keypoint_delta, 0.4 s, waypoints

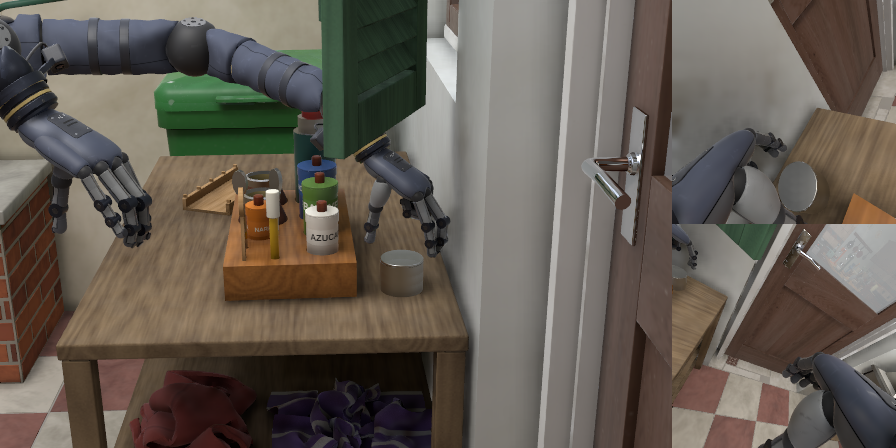R -268 361 975, 0 100 0, 96 0 -28, 87, tips 16 -4 124, 21 97 125, 4 98 125, -12 98 121, -28 98 106. L 91 513 1306, 0 100 -1, -88 0 47, 90, tips 15 6 124, 24 -99 126, 7 -99 125, -10 -40 66, -21 -39 59. Base. Camera 1321, -1 35 94, 100 1 0

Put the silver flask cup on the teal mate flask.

R500500500496500501505500499t500500500m500501500r500500500l500501500 L500506500505500497495500503t500495500i500504500m500505500r500500500l500500500 B500500500
